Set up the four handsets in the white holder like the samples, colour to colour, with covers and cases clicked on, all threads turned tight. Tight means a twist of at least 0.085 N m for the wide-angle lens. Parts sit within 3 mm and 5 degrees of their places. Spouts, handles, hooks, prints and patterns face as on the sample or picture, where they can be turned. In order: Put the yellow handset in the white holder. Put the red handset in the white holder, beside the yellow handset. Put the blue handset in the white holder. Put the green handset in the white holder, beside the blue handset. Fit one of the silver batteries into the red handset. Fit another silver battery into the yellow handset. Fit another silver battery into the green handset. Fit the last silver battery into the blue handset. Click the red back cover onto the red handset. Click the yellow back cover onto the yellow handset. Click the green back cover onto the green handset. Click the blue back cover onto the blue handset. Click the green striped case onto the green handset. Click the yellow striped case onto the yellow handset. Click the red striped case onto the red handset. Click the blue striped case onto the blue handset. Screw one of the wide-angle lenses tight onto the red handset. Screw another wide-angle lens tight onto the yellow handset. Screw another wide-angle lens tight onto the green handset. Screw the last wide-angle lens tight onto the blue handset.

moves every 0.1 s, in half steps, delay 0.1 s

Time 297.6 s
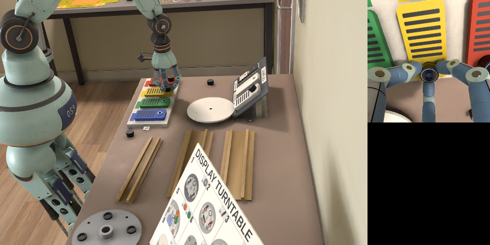C532 R465691625500600500572500570022t500481646i517510646m484510646e426553609

R500498500500582500500
R500500500500600500500t500510496i486493493m513493493
R500500500500606500500
R500500500500608500500
R500500500500608500500
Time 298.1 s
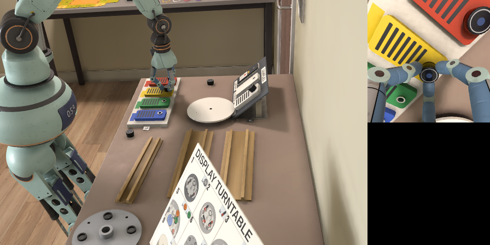C532 R465691625500600500600500502022t500481645i517509645m484509645e426553609

R500500500500610500500
R502500500500610500500
R502500500500608500500
R500500500500608500500
R500500500500610500500
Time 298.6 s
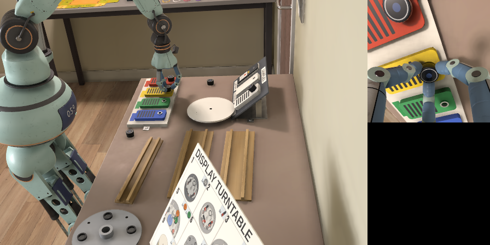C532 R465691625500600500553500415022t500481645i517509645m484509645e426553608

R500500500500610500500
R500500500500608500500
R500500500500608500500
R500500500498604500500
R500500500498586500500
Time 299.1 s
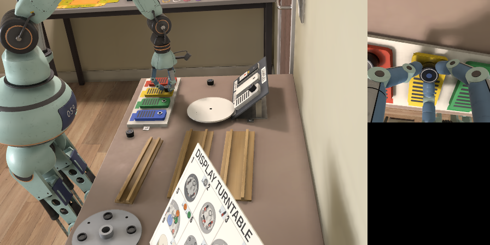C532 R465691625500600500446500416022t500481645i517509645m484509645e426553608

R500500500500562500500
R500500498500534500500
R500500498500512500500m512492493
R500500500
hold
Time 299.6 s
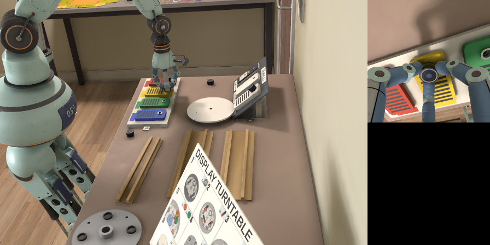C532 R466691625500600500418500443022t500481645i517509645m484509645e426553609

Rt500508496i490495495m509494495
R500498500500498500500t500503499i496498499m503498499
R500498500500494500500t500499500i501500500m499501500
R500500500500484500500t500497500i503501500m498502500
R500500500500468500500t500497500i503501500m498501500
R500500500500438500500
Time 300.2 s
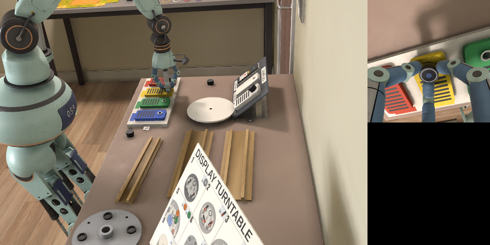C532 R466691625500600500421500439026t500479646i518511646m482510646e426553608

R500500500500412500500t500498500i501501500m499501500
R500500500500400500500t500498500i501501500m498501500
R500500500500398500500t500498501i501501501m498502501
R500500500500398500500t500498501i502501501
R500500500500398500500m499501501
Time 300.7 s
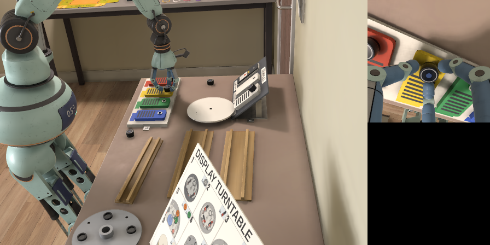C532 R466691625500600500488500401032t500476646i521512646m479512646e426553609

R500500500500396500500
R500500500500398500500m499500500
R500500500500400500500
R500500500500398500500
R500500500500396502500
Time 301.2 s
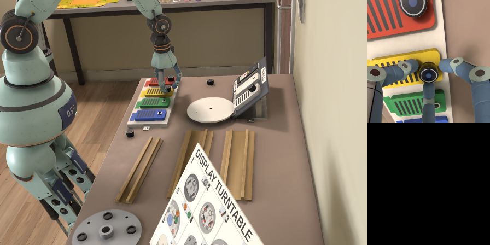C532 R466691625500600500575500434035t500475647i522512647m478513647e426553609

R500500500500398502500
R500500500500398500500
R500500500500398500500
R500500500500398500500
R500500500500398500500
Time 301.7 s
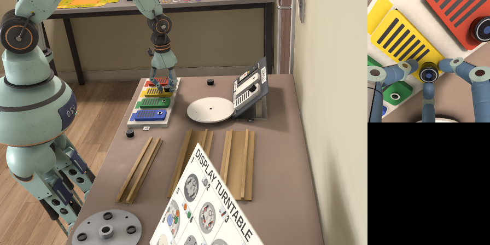C532 R465691625500600500599500517035t500475647i522512647m478513647e426553609

R500500500500396500500
R500500500500396500500
R500500500500398500500
R500500500500398500500
R500500500500398500500
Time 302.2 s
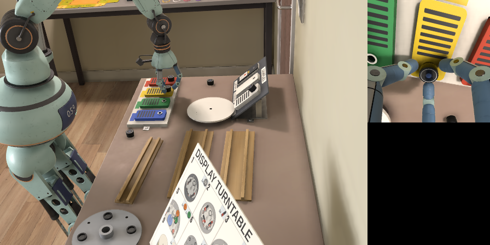C532 R465691625500600500532500595035t500475647i522512647m478513647e426553609

R500500500500398500500
R500500500500398500500
R500500500500398500500
R500500500500398500500
R500500500500398500500
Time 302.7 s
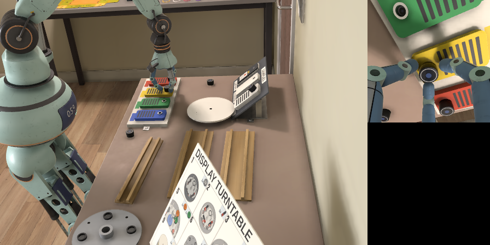C532 R465691625500600500440500580035t500475647i522512647m478513647e426553609

R500500500500398500500
R500500500500404500500
R500500500500440500500
hold
hold
